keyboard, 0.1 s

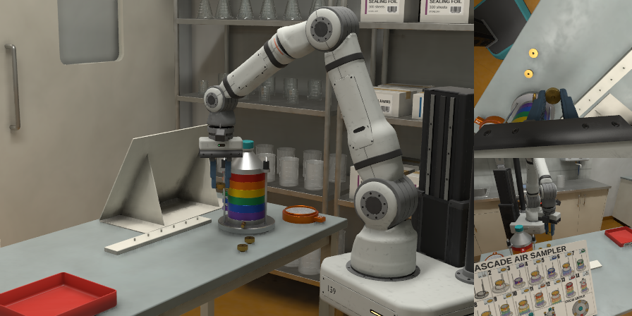R -41 456 1859, -1 100 0, -100 -1 -10, 24. Base. Camera 621, 0 20 98, 100 0 0

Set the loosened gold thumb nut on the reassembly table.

> a1 f18 s20 e4 x8
